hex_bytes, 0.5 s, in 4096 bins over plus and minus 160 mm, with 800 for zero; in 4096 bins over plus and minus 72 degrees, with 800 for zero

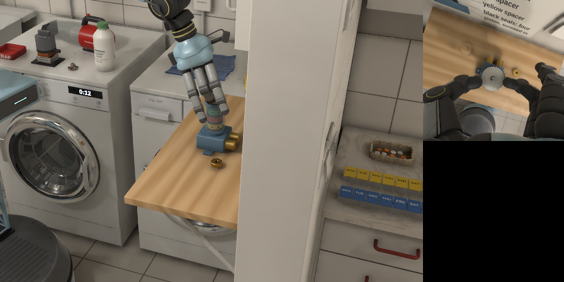R 23 679 1299, 42 90 -8, -6 -6 -100, 39, tips 0 -34 157, 30 95 176, 0 29 161, -30 95 176. Base. Camera 1799, 1 53 85, 100 -2 0

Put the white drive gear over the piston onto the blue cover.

8047FF7F7800800800B628007A3813800800800800895830800800800800800800
